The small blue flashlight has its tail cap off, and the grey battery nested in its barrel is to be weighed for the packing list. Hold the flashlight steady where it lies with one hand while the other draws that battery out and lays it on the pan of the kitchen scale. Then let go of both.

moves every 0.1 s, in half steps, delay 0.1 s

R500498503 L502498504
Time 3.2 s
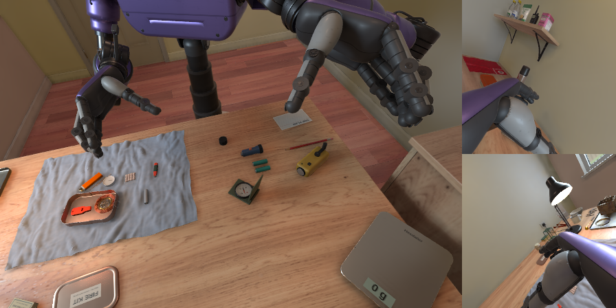C549 R411612378568531434431498428168t526482716i537682718m507683719r478684713l451681680e321673513 L547567335483543411403506522168t526518716i537318718m507317719r478316713l451319680e628592438

L503500503
L503500503
R501500501e492488503 Le488508492
Re491484510 Le490502494
Re491480513 Le490498496
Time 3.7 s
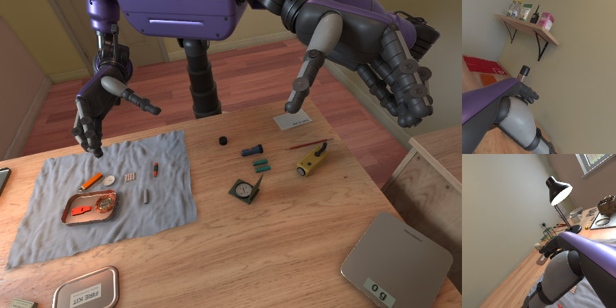C549 R411612378568531434431498428168t526482716i537682718m507683719r478684713l451681680e320672515 L548567335483543411402505522168t526518716i537318718m507317719r478316713l451319680e628590439

Re491480513 Le490498496
Re491476516 L501500501e491496498
Re491472519 L503502503e491492498
Re491470519 Le492490500
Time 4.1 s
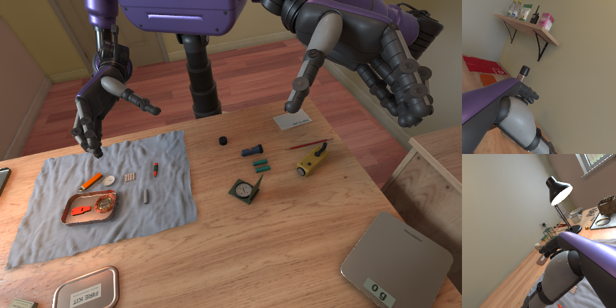C549 R411612378568531434431498428168t526482716i537682718m507683719r478684713l451681680e319667519 L547567335483543411403505522168t526518716i537318718m507317719r478316713l451319680e630585442

Re491468522 Le493488502
Re491464522 Le492486500
Re491462522 Le492486500
Re494462522 Le490486499
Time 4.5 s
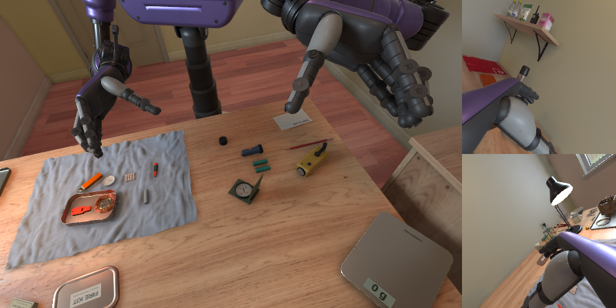C549 R411612378568531434431498427168t526482716i537682718m507683719r478684713l451681680e318660526 L547567335483542411403506522168t526518716i537318718m507317719r478316713l451319680e632577446

Re495460520 Le490488499
Re495460517 Le489488498
Re497460516 Le489490498
Re497460516 L503500505e487492497
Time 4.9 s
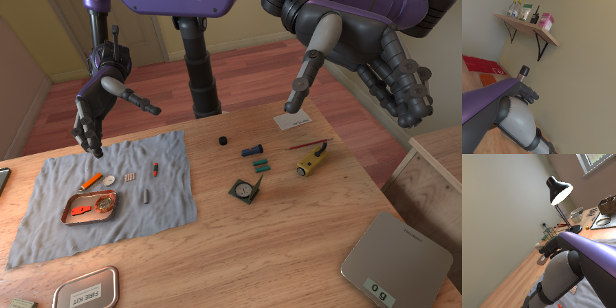C549 R412612378569531434431498427168t526482716i537682718m507683719r478684713l451681680e317652533 L547567335483542411403506522168t526518716i537318718m507317719r478316713l451319680e633569450

Re498460514 Le487492497
Re499460513 Le487494497
Re499460510 Le484494497
Re500460508 Le486494495
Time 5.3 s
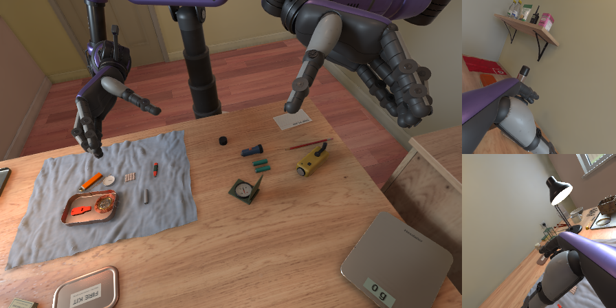C549 R411612378569531434431498427168t526482716i537682718m507683719r478684713l451681680e317643538 L547567335483542411403506522168t526518716i537318718m507317719r478316713l451319680e634562453

Re502460507 Le486496495
Re500460506 Le484496497
Re502460504 L504498504e483496495
Re501466501 Le484502494
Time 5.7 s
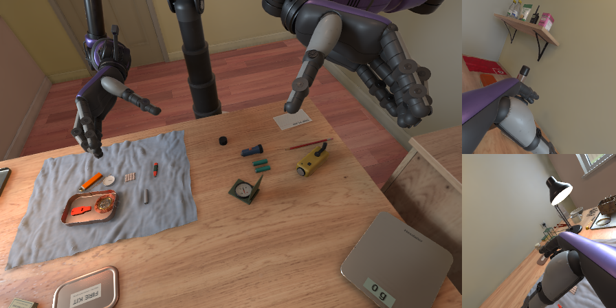C549 R412612378569531434431498427168t526482716i537682718m507683719r478684713l451681680e318635543 L547567335483542411403506522168t526518716i537318718m507317719r478316713l451319680e634554455

Re503472497 L502498504e483508493
Re502476494 Le482512490
R500496503e501480490 Le482514490
Re499484489 Le484516491
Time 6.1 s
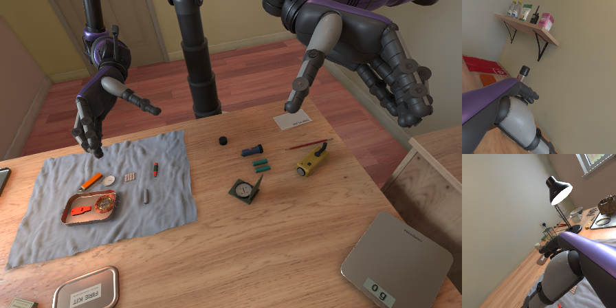C549 R411612378568531434431498428168t526482716i537682718m507683719r478684713l451681680e319630546 L547567335483543411403505522168t526518716i537318718m507317719r478316713l451319680e634551456

L503496503
hold
Re496492483 Le484522488
hold
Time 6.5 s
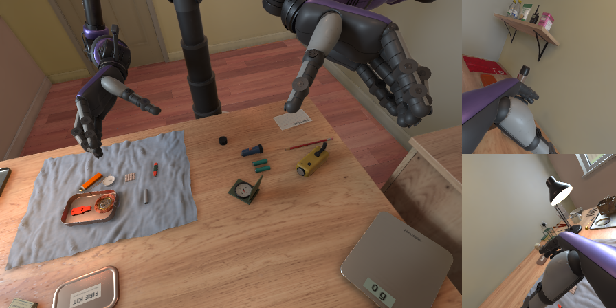C549 R411612378568531434431498428168t526482716i537682718m507683719r478684713l451681680e319629547 L547567335483543411403505522168t526518716i537318718m507317719r478316713l451319680e634550456

L504496504
hold
hold
hold
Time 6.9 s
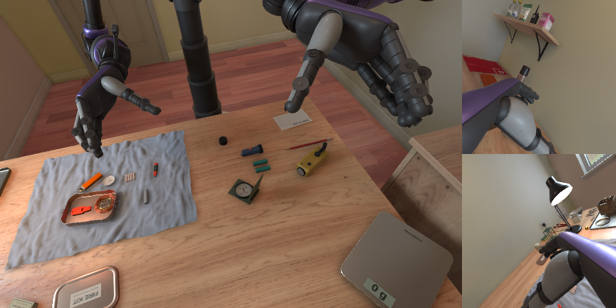C549 R411612378568531434431498428168t526482716i537682718m507683719r478684713l451681680e319629547 L547567335483543411403505522168t526518716i537318718m507317719r478316713l451319680e634549456

Li498500500m500511500r500503500
Li495500500m500545491r500534500l501514507
Li492500499m501588458r501589476l506562509
Li492500499m503590421r504607424l512605475
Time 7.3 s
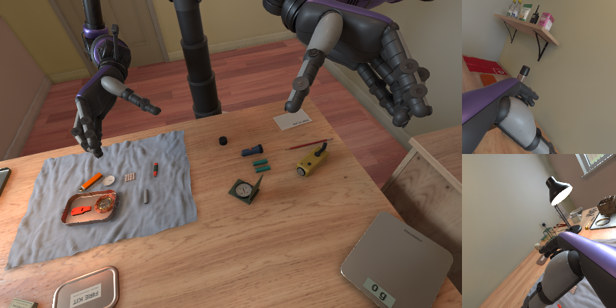C549 R411612378568531434431498428168t526482716i537682718m507683719r478684713l451681680e319629547 L547567335483543411403505522150t526519716i532318718m506368708r478358711l453341689e634549456

Lm504555430r504572409l511593430
Lm502518461r503525437l506546418
Lm501504488l500508450
Lm501501491r501500496l501500486
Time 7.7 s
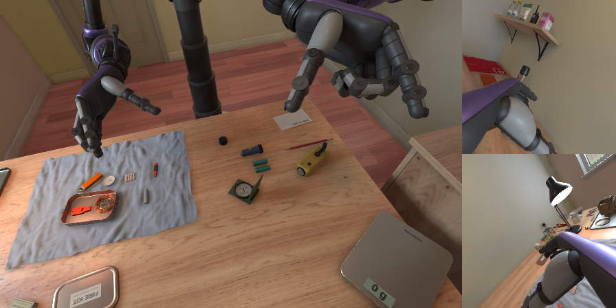C549 R411612378568531434431498428168t526482716i537682718m507683719r478684713l451681680e319629547 L547567335483543411403505522122t526519716i527318717m510424638r482431623l462433609e634549456

Lr501500496l501500497
Ll501499497
Ri498500500m500485500r500496501 Lr500500496
Ri495500500m500447489r500457500l501482508
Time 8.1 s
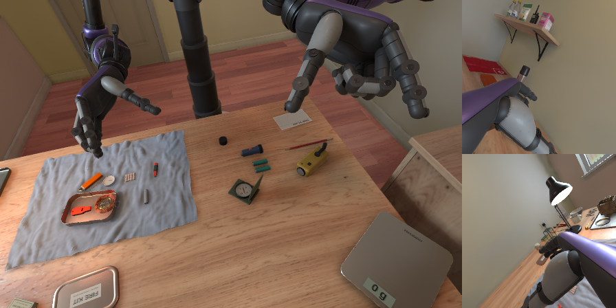C549 R411612378568531434431498428168t526482716i536682718m507680719r478683713l451681680e319629547 L547567335483543411403505522122t526519716i527318717m511424630r483431618l463432605e634549456

Ri492500499m502408453r502405470l507431507 Lr499499498
Ri492500499m503414427r504398425l512393470 Lr500499498
Ri496501500m500451426r504435414l511411424
Rm501484457r502480436l505458424 Lr500499499
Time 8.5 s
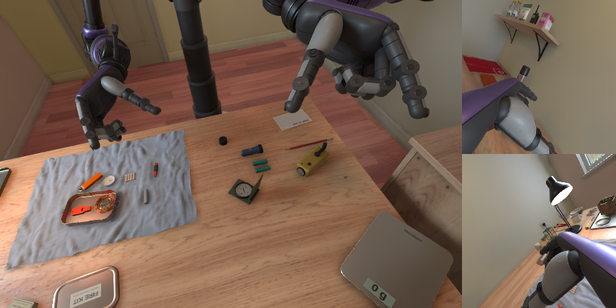C549 R411612378568531434431498428123t526481716i528682718m509579648r482572644l462572652e319629547 L547567335483543411403505522122t526519716i527318717m511424630r483430616l463432605e634549456

Ri498500500m502497484r501498474l502495458
Rm501499495
Rr500500497l501500496
Rr500501497
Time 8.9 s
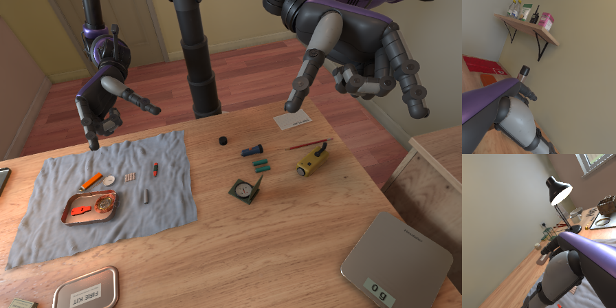C549 R411612378568531434431498428122t526481716i526682717m511576630r483570618l463567610e319629547 L547567335483543411403505522122t526519716i527318717m511424630r483430616l463432605e634549456

Rl501500497
Rt500504501i500496501l500502496 Lt500496501i500511502
R503500503t500512502i500489502 L502502504500502500500t500488501i500519502e484534494
R507502504500498500500 L502508507t500489501i500517501e484538499
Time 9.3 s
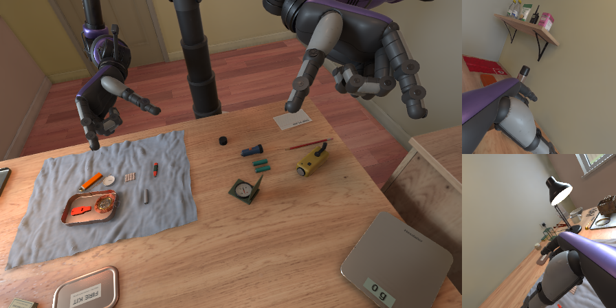C549 R411612378568531434431498428114t527486717i526677719m511576630r483571616l463568605e319629547 L547567335482543412403505522111t527514717i527329719m511424630r483430616l463432605e634550457

R512502505500496503500t500513500i500486500 L501516511500504500500t500487500i500513500e488538505
R513502503500494503500t500510500i500488500 L501518511499506499500t500488500i500513500e489534509
R519508503502492504500t500510500i500489500 L499528513501508499500t499487500i499514500e491536516
R521508503502490504500t500511500i500487500 L498530514501508499500t500487500i500513500e494540522
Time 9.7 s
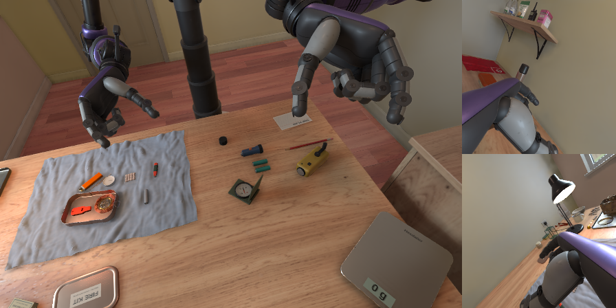C549 R415613378570533437434497425091t527501718i527660719m511576630r483571616l462569604e317628545 L546572337478544413404506527085t527497718i527348719m511424630r483430616l463432605e636551461

R526508504502490504500t500511500i500488500 L498536520501510499500t500487500i500513500e493542529
R529510504502488504500t500510500i500488500 L497542524501512499500t500488500i500513500e498536533
R534510504502486504500t500510500i500488500 L497548527501514496500t500489500i500512500
R537514504503484505500t500509500i500488500 L496554529501514496500t500489500i500512495
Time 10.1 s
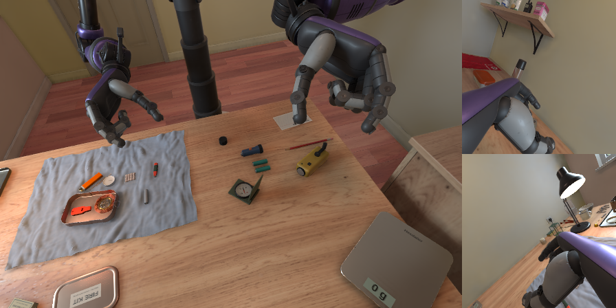C549 R421616379574536443441496420071t527514718i527645719m511576630r483571616l462569604e314626540 L544581341471545416407507536062t526482718i526364719m511424630r483430616l463432605e640549469

R540516503503482508500t500509500i500488500 L496556531503514497500t500489500i500512488
R544518505503480508500t500509500i500488496e464470436 L496558534505516497500t500490500i502512481e510474506
R547518504503480508500t500510500i500488489e465468431 L495556536505518497500t500490497i502511484e510468501
R547520504503480508500t500510499i501489483e470466428 L495556536505518497500t500490490i502509491e506476500
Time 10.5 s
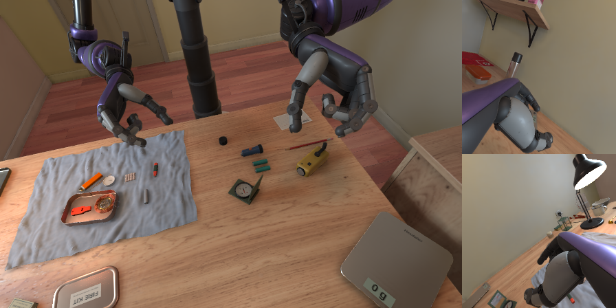C549 R431620380579541454452495412050t527525718i527628715m511576630r483571616l462569604e309622530 L541594347461547421413509548041t527469717i528381700m511424630r483430616l463432605e644536472

R548520506503480508500t500510495i502489483e472466427 L495556539507516495500t501490485i501503497e503488500
R548518506505480510500t500510489i502490490 L495552539505516494500t501490482i500503499
R546518506505482510500t501509485i502489496 L494548537504514496500t502489488i500501500e502516513
R541518505503482508500t501508485i501492499 L494544537505514497500t501493501i501505499m500500498r500500498l501499498e502532528
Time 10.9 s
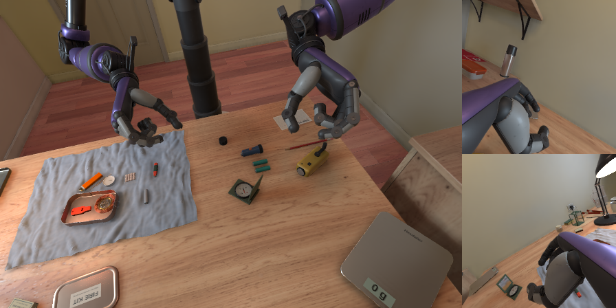C549 R442625381582547466465494407030t528539708i529615699m511576630r483571616l462569604e305617519 L537607355453550427420511559024t528455698i529385698m511424630r483430616l463432605e645529471

R541518505503482508500t502512488 L494540540504512498500t499504506i500501500m499500500r499500500l501500500e505538537
R544516505503482508500t501510493 L495542544505514497500t500501498r500500501e505534542
R547518504503482511500t501508497 L494540546504514498500t500499493m500500501r500500501l500500501e506538548
R548522506503482511500t500505499 L494544551504514496500t501495493e505536545
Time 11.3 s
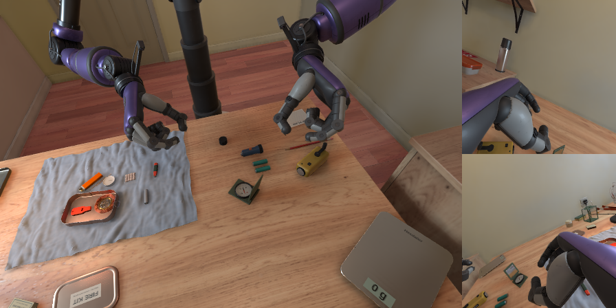C549 R452630382583552478478494403016t529551696i530611698m511576630r483571616l462569604e304611507 L534616364446553434427511568023t528454698i530386698m511424630r483430616l463432605e647531478

R551522506503482511500t500501501 L490540553503516497500t501497498e502532540
R550522504503482511500t500496502i501495498m500501499r500500499l501500499 L488536553503516497500t501498500e502528537
R551522506503482511500t500502500i500498500m500501500r500499500l501500500 L486538555504514496500e502528531
R551524506502482513500i500499500r500500501 L485538553505514497500t500499500e499546555
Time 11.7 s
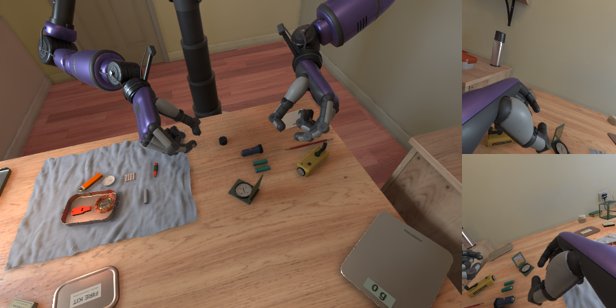C549 R463636383581558491492495400016t529550697i531608697m511576629r483570615l463569604e306604493 L530626376441556442436512576020t529451696i529386698m511424630r483430616l463432605e648534485

R551526506504482514500m500500501r500500501 L482540551505514497500t500499500e496564577
R553524507504482514500 L482542551504514496500e492568578
R551524506502484515500 L479542548505514494500e483570570
R551528506502486515500 L476544542507512493500e481568555
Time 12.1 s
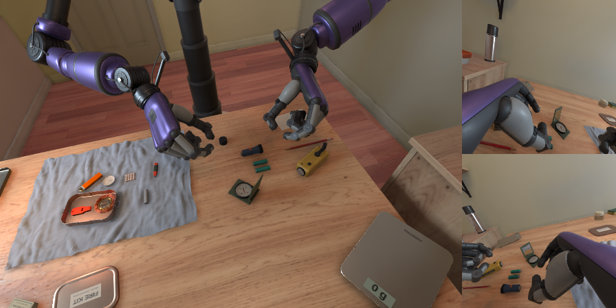C549 R474644385575566502505497400012t529554696i530609698m511576629r483570616l463569604e311595479 L525636387438560450444511582020t529450696i529386698m511424630r483430616l463432605e647546505

R548528506502488515500 L474544536508510491500
R542526508499490516500 L472546529509508490500
R534522507498494514500 L473544519508506488500
R529520507499496513500 L474538511508504488500
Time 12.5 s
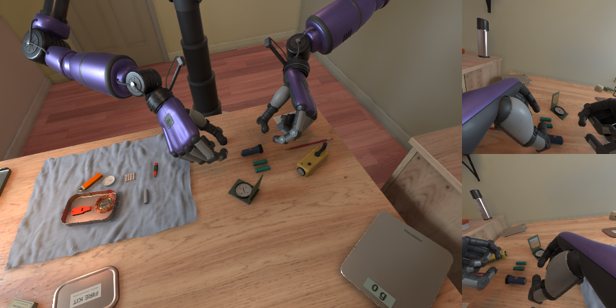C549 R483650386568573509514499401012t529554696i530609698m511576629r483570616l463569604e320590469 L518647392441568456449511585019t529450696i529386698m511424630r483430616l463432605e643557509

R523516507499498510500 L479530508509504490500
R516514506499498510500 L486522504508502491500e485530457
R512514505 L489516501505502494500
R510508506499500504500 L492512500504502496500
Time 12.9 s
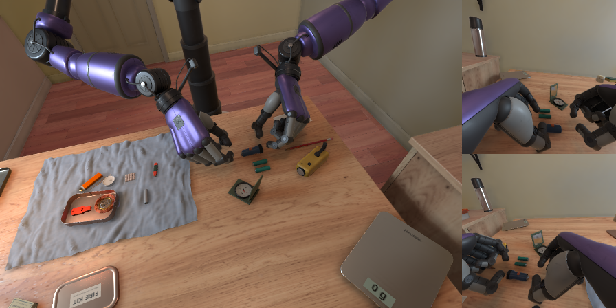C549 R487654386563577510515500401012t529555696i530609698m511576629r483570616l463569604e325589466 L515653393445573459450511586019t529450696i529386698m511424630r483430616l463432605e640563506

R506506505499500504500 L493510502504502496500
R504502504499500504500 L496506502
R503502503 L499502501501500499500
hold
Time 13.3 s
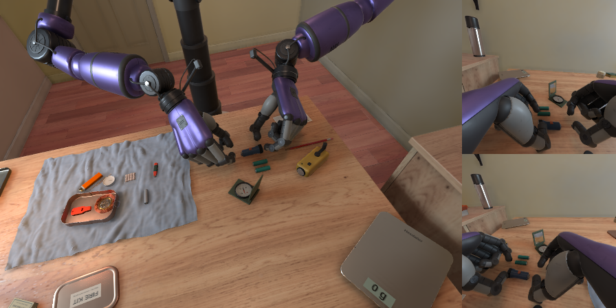C549 R487656387561579509515500401012t529555696i530609698m511576629r483570616l463569604e327589466 L513655393447575461451511586019t529450696i529386698m511424630r483430616l463432605e639566505

hold
hold
hold
hold
hold
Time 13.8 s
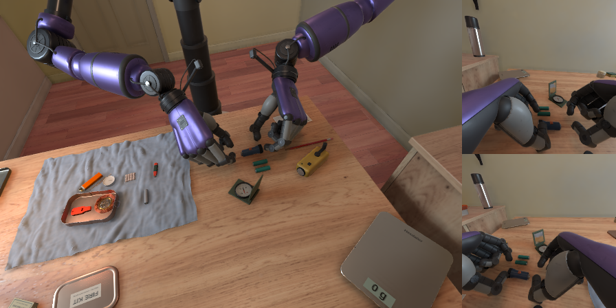C549 R488656387561579509515500401012t529555696i530609698m511576629r483570616l463569604e327589466 L513655393447575461451510587019t529450696i529386698m511424630r483430616l463432605e639566505

R502498507e502490489 L503500505
Re501490490
L504498504
hold
hold
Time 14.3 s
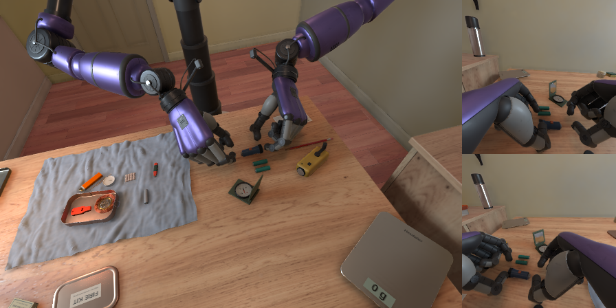C549 R488655387561579509515500401012t529555696i530609698m511576629r483570616l463569604e327589466 L514655393447575461451510587019t529450696i529386698m511424630r483430616l463432605e639565505

R502502504 L496504502501500499500
R504504504499500501500 L492510500503500497500
R506506505 L487518499502502494500
R506506505500500503500 L487524499502502494500
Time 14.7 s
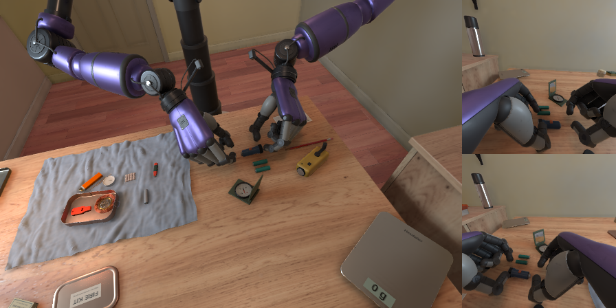C549 R488656387560579509515500401012t529555696i530609698m511576629r483570616l463569604e328589466 L512657393448577462451510587019t529450696i529386698m511424630r483430616l463432605e637569504

R506510505500502506500 L490524499504500496500
R507510507 L493522502503500497500e480532477
R507510507499500504500 L497518503503502497500e485524478
R506510505499500504500 L500514503e486520485
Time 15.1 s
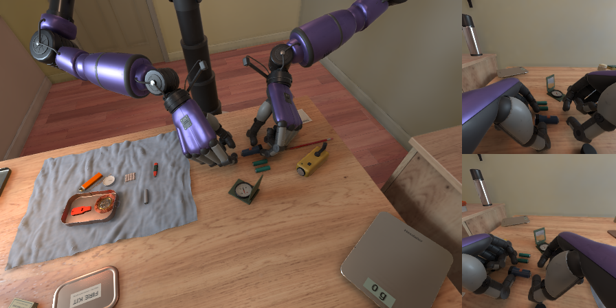C549 R489658388558581509514500401012t529555696i530609698m511576629r483570616l463569604e330590466 L510662393451579464452510587019t529450696i529386698m511424630r483430616l463432605e634574504

R506506505 L501508501500500500500e488518487
R506504505499500501500 L502506504
hold
hold
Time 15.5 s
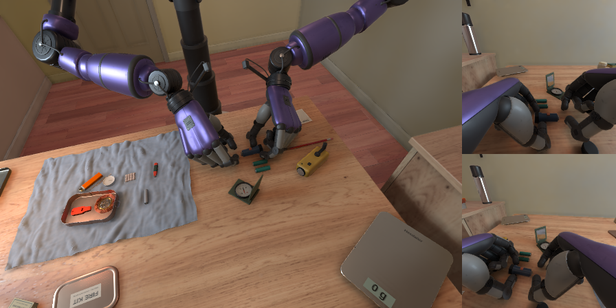C549 R490660388557582508514500401012t529555696i530609698m511576629r483570616l463569604e332590466 L510664393451580465452510587018t530449695i529386698m511424630r483430616l463432605e634574504

hold
Lt499497500i501504500
L501500501t499496500i501505500
L501498501
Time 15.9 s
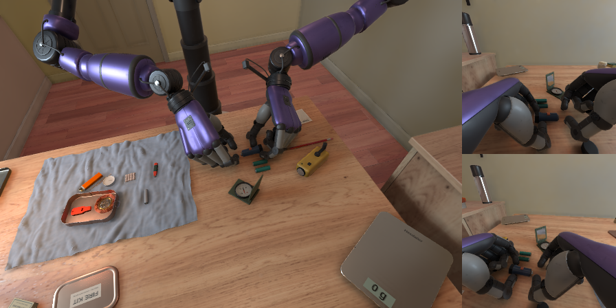C549 R490660388557582508514500401012t529555696i530609698m511576629r483570616l463569604e332591466 L510664393451580465453509588017t530448695i530388698m511424630r483430616l463432605e634574504

L501496501t499501500i499500500
L503496503t500499500i500502499m500500499r500500498l501500499
Lt500496499i500505498m500500495r500500495l501500495
Li501506498m500501494r500500495
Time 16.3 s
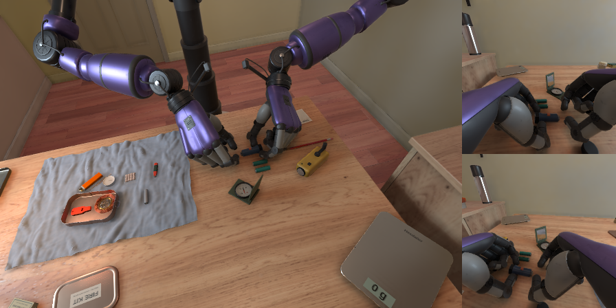C549 R490660388557582508514500401012t529555696i530609698m511576629r483570616l463569604e332591466 L510664393451580465452510587015t530447696i530389698m511424629r483430615l463431604e634574504

Lt500498499i500503499m500501494r500500495l501499495
R502500504 Lt500497499i500503499m500500494r500500495l501499496
R506502505500500503500 Lm500500494r500499495l501499496
R513506506499500504500 Lt500496499i500504499m500500495r500499495l501499496
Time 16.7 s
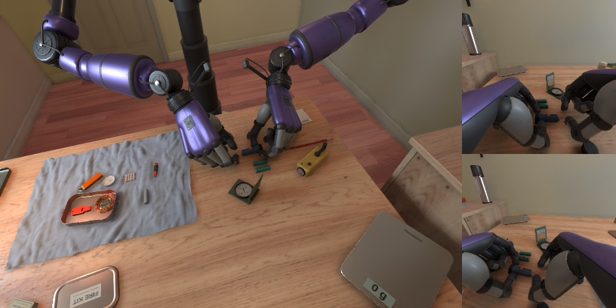C549 R490660388557582508514500401012t529555696i530609698m511576629r483570616l463569604e332591465 L510664393451580464452510587012t529446695i530391697m511424621r483430608l463430598e634574504

R520510507499498507500 Li501504499m500500495r500499495l500499496
R520514507499498507500 Lm500500495r499499495l500499496
R514512505e523490486 Lt501496499i501505498m500499495r499499495l500499496
R507512504499500504500e514492491 Lm500499496r499498496l500499497
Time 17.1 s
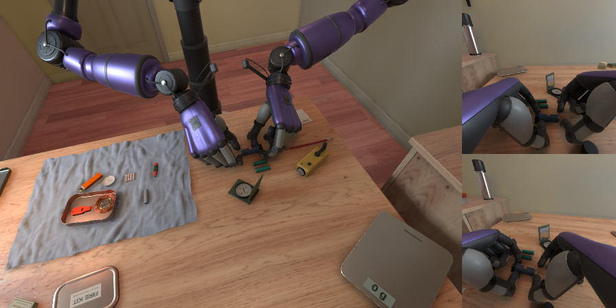C549 R494663389553584508515500401012t529555696i530609698m511576629r483570616l463569604e337590464 L510664393451580464452510587012t529446695i530391698m511424614r483429602l462429592e634574504

R503508503499500501500e508496494 Lm500498497l500498497
R502504504e504496496 Lt501495499m500498498r500497498
R502502504e504496496 Li501505498l500499499
Re504496496 Lm500499499r499497499
